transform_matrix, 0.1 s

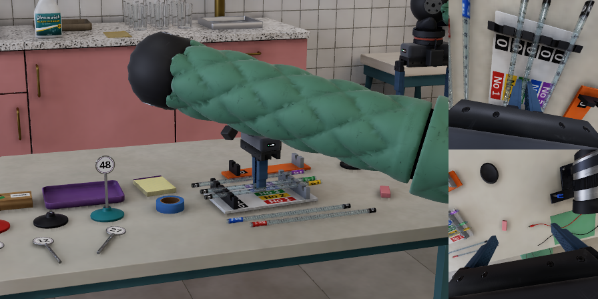R 802 24 211, 0 0 -100, 0 -100 0, 110. L 801 408 31, 0 0 -100, 99 15 0, 8. Camera -703 849 574, 93 -22 -28, -23 -97 0
right matrix: 1.000 0.000 -0.002 0.802 0.000 -1.000 -0.002 0.024 -0.002 0.002 -1.000 0.211; gripper: 0.110
left matrix: -0.148 0.989 -0.003 0.801 0.989 0.148 -0.004 0.408 -0.003 -0.003 -1.000 0.031; gripper: 0.008

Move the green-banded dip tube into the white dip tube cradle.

right matrix: 1.000 0.000 -0.001 0.802 0.000 -1.000 -0.001 0.024 -0.001 0.001 -1.000 0.211
left matrix: -0.147 0.989 0.000 0.801 0.989 0.147 -0.013 0.407 -0.012 -0.002 -1.000 0.030; gripper: 0.018
